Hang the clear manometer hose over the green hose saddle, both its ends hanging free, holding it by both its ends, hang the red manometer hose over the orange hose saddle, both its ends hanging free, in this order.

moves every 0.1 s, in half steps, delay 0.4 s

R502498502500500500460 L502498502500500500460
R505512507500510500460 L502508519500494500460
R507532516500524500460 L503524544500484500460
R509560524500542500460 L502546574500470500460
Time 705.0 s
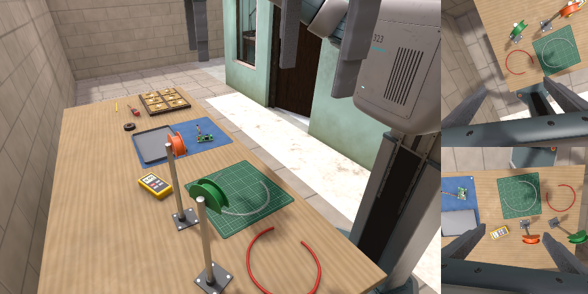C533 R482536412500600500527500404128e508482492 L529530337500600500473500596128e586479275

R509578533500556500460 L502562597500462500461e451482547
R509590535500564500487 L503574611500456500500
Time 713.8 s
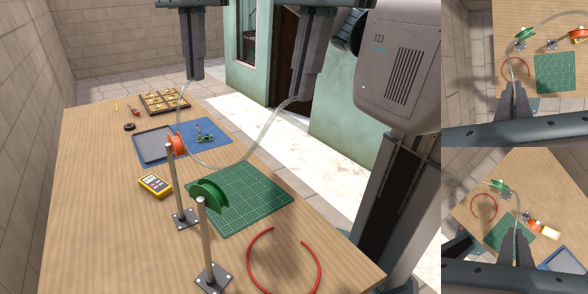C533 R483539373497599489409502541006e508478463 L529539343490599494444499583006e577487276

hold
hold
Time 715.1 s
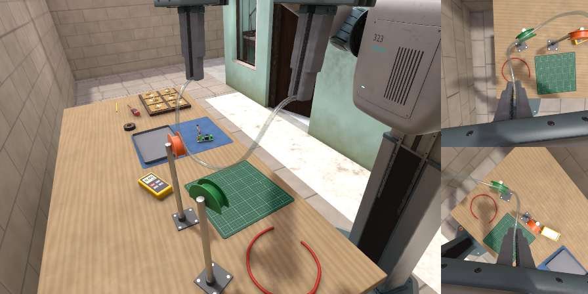C533 R483539374497599489409502541006e508478464 L528539344490599494444500583006e576487276

R507566506 L505566503
R519566518 L514566509
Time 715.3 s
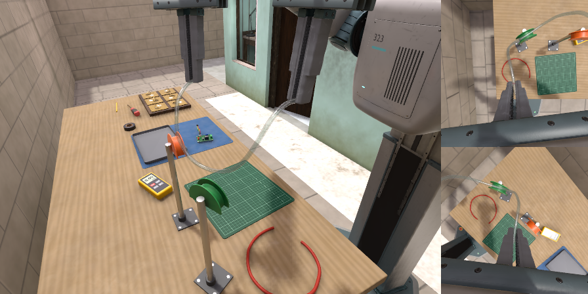C533 R483541373497599489409502541006e507480462 L528541343490599493444500583006e576488275

R531566527e488520526 L519566514
R545564536 L527566518
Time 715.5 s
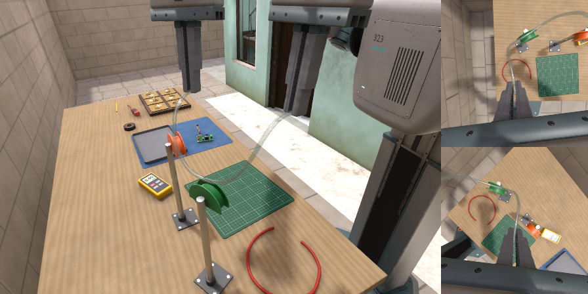C533 R481548371497599489409502541006e505483461 L526548341490599494444500583006e576492274

R556562545 L532564521
R563562548 L538564525e485524501
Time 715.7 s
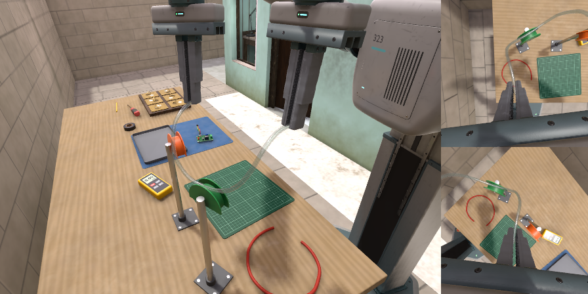C533 R482553371496599489409501541006e504485463 L526553341490599493444500583006e575495273

R567568549 L539566527e483522504
R565580541496500499500 L536578524498498502500
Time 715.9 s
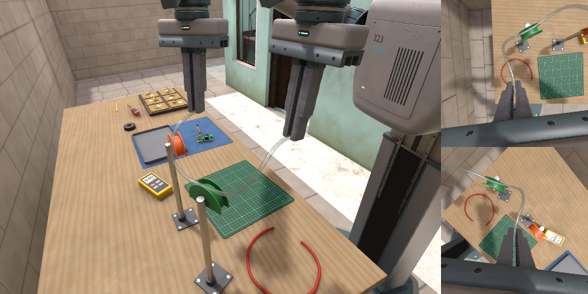C533 R484559373496599489409501541006e504486466 L528559342490599493443500583006e574497272

R557594529492500500500 L529590519494492507500
R540608507480502500500 L512600509488482518500
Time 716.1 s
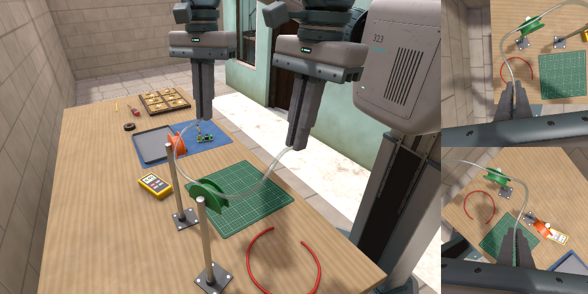C533 R489565377495599489409501541006e503487470 L530565344490599493443500582006e573499272

R525618489469502501500e473576541 L500604502482472527500
R513618476458502503500 L488604497478464534500
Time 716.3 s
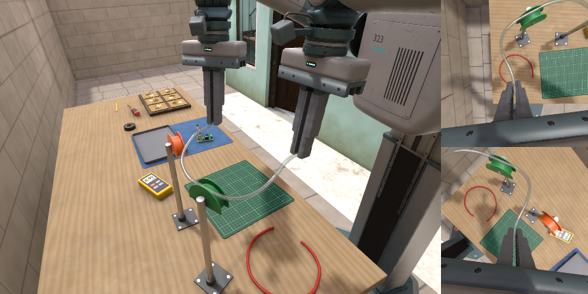C533 R494570381495599488409501541006e503488473 L534571346490599493443500582006e571501273

R507616469454502504500 L481600494475462540500
R499608465452504504500 L475594493475460542500e404568584
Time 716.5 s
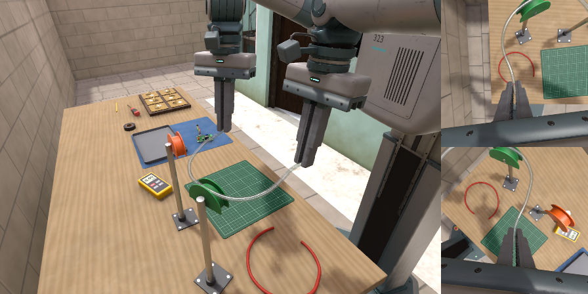C533 R499579383495599486409501541006e501492476 L536578347488599491441500581006e568504274

R492602459452504504500 L470590489475460542500e405574596
R482594453452504504500 L460588485475458542500e409560607
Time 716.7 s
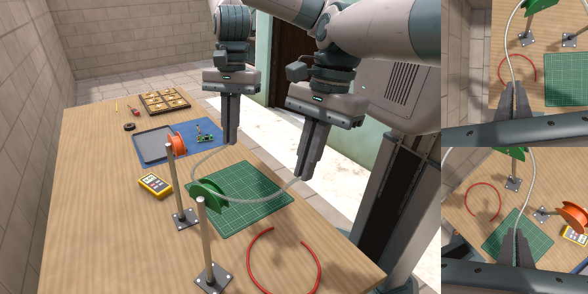C533 R500589382495597477409505542006e498499480 L535588347481597484434500576006e561508278

R468586442452504506500 L447586478474458544500e420568605
R454576431450504505500 L433582471472460543500e432568598
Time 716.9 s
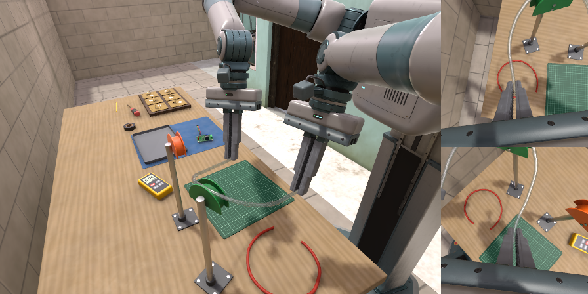C533 R500599379493593464409509541006e496509483 L533596346473593474426498568006e553514284

R445568423452504506500 L424578465473460541500e443560594
R441556422458504505500 L421568460478466536500e459544575
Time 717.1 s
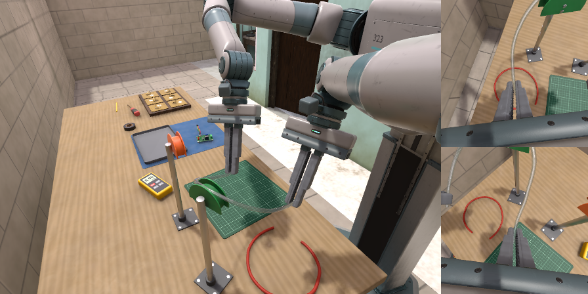C533 R500605377493589455410513541006e495514485 L532602346468588466421494561006e549517288

R443546424466504505500 L421556458481472529500
R449530434476504505500 L428538462489482520500
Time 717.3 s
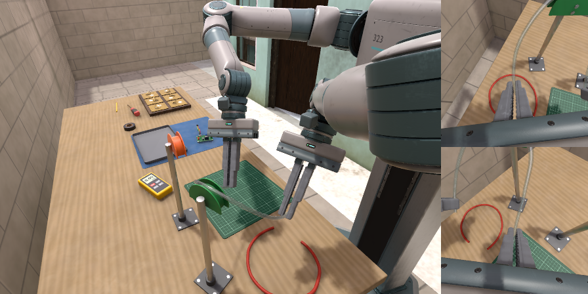C533 R497615371491580441410519539006e494533489 L526612344461579453414487549006e539525302

R457520444e501542459 L440528466494488511500
R474508462493502503500e497514465 L460514477
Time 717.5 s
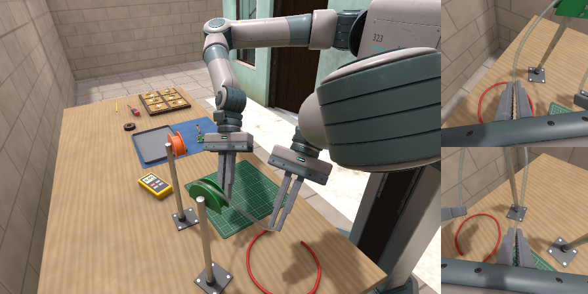C533 R493621364490571430410524537006e495545490 L519619341459570442410481540006e534530309

R486502481
hold
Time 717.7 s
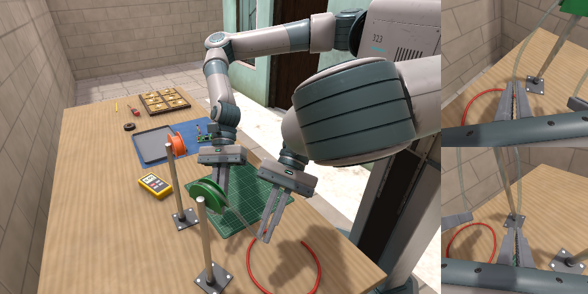C533 R488625358489564424410527535006e495553488 L513623337458563435409475534006e533533313

hold
L502498500
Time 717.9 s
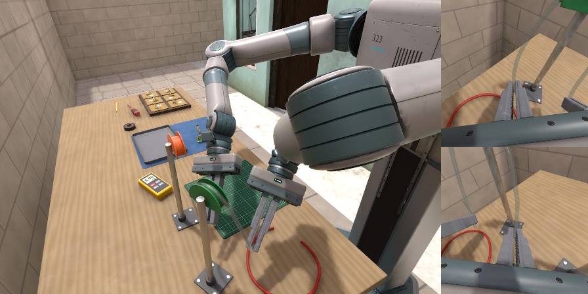C533 R484626353488561422410527535006e495555485 L507626335458561433409473532006e533534312

hold
hold
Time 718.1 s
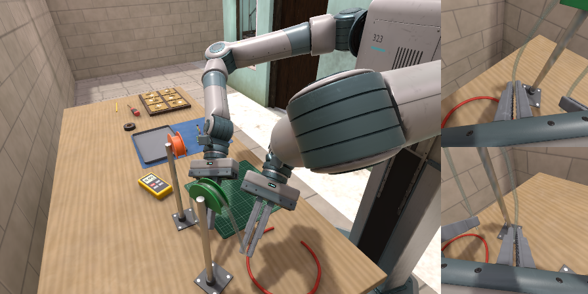C533 R483627351488561422410527535006e495555484 L506626334459561432409473532006e533534312

hold
R502500498 L502500498
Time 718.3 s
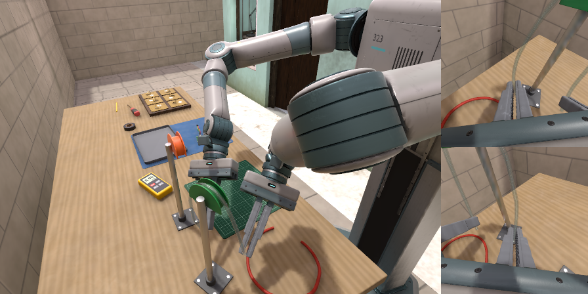C533 R483627352488561421410527535006e495555484 L506626334458561432409473532006e533534312

hold
hold
R502498498 L502498498
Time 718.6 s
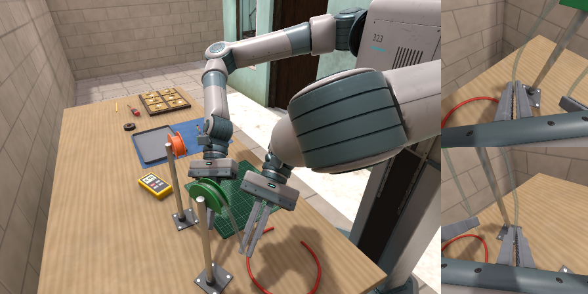C533 R483627351487561421410527535006e495555484 L506626334459561432409473532006e533534312

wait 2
R502498500500500500528 L502498498500500500528
hold
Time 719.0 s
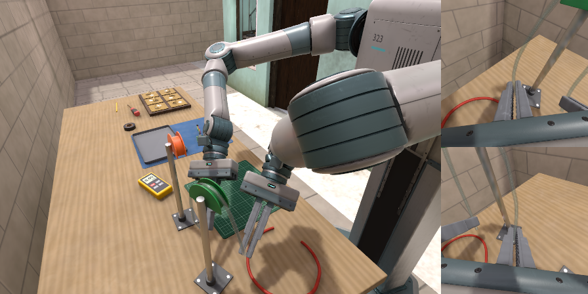C533 R483627351488561421410527535006e495555484 L506626333459561432409473532006e533534312

hold
L502498500
R504490509 L507492508
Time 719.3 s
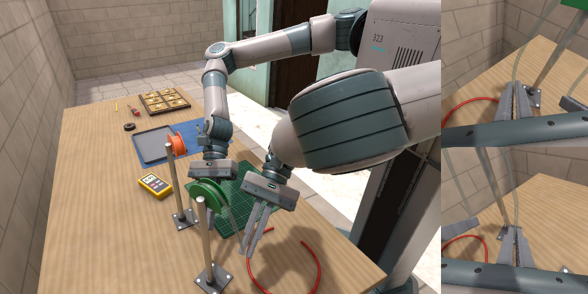C533 R483627351488561421410527535012e495555484 L506626333459561432409473532015e533534312

R509478524 L516480522
R513462546504500499500 L528464541502500498500
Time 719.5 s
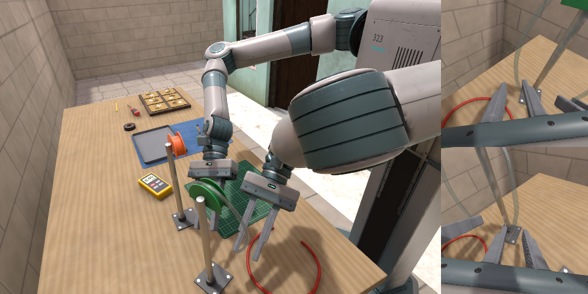C533 R483627351488561421410527535034e495555484 L506626333459561432409473532034e533534312

R516450567509500498500e500464527 L538450559507500495500e490470527
R516446575513500499500e498410547 L543444567511500494500e490448539
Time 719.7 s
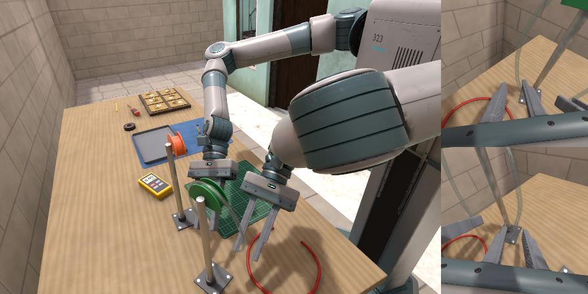C533 R483627351488561422410527535034e495555484 L506626333459561432409473532034e533534312

R515450571513500499500 L542448560511500494500e490438537
R513460554511500498500 L531460546509500496500
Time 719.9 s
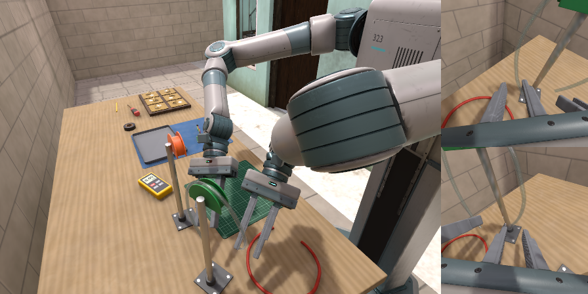C533 R484624354488561422410527535034e495553487 L508624336459561433409473532034e533533313

R508478530 L519478525
hold
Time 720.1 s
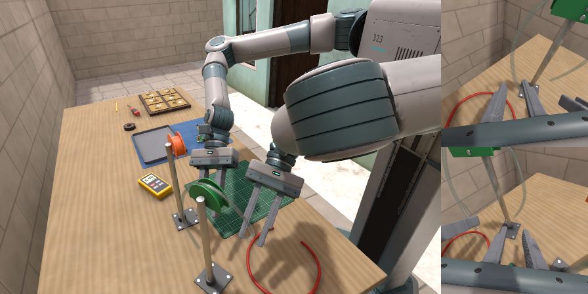C533 R485620361488564424411526537034e495549492 L511619342460564435409474531034e532529316

hold
hold
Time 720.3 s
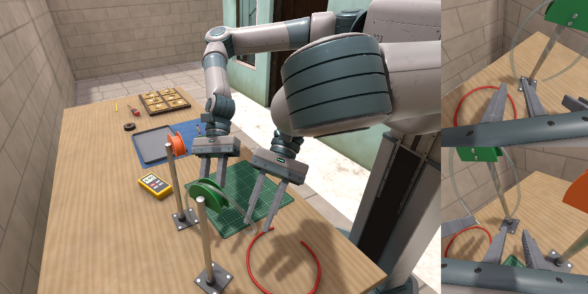C533 R486616366488566426411525537034e495540495 L514615346460566437408474530034e531524319

hold
L504498499
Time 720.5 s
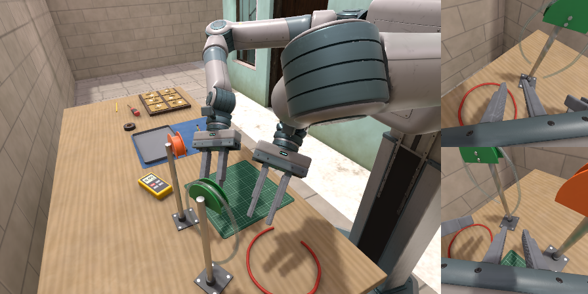C533 R486615368488567427411525538034e495538496 L515614348461567437408474530034e531523320

hold
hold
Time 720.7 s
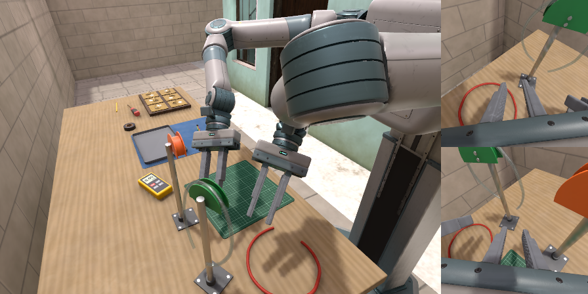C533 R486615368488567427411525538034e495538496 L515615348461567437408474530034e531523320

hold
hold
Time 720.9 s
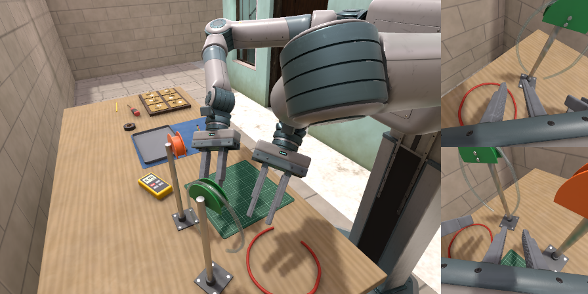C533 R486615368488567427411525538034e495538496 L515614348461567437408474530034e531523320

R504498501
hold
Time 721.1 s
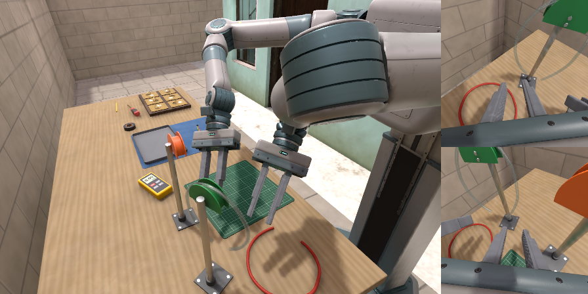C533 R486615368488567427411525538034e495538496 L515614348461567437408474530034e531523320

R506500499502500500506 L506498499500498498506
R524506495511506496500 L526502493510490494500
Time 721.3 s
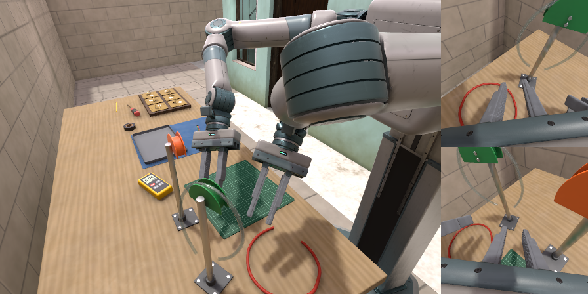C533 R486615368488567427411525538034e495538496 L515615348461567437408474530034e531523320

R545514491524516493500 L550506488523480489500
R570524491537524490500 L578516482536470483500
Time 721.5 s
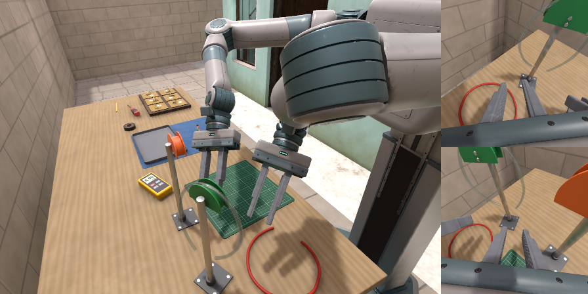C533 R486615368488567427411525538034e495538496 L515615348461567437408474530034e531523320

R584532492546530487500e481482388 L598526482547464480500
R593538496551534482500 L606536490553460481500
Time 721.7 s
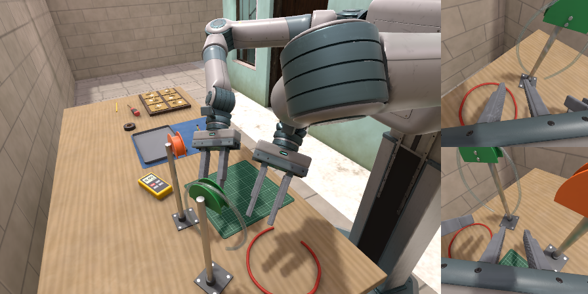C533 R486615368488568428411525539040e495538495 L516615348463568437407475528040e531523319

R596544500553536481500 L606544501555458481500
R597550505552536477500 L602552510556456486500
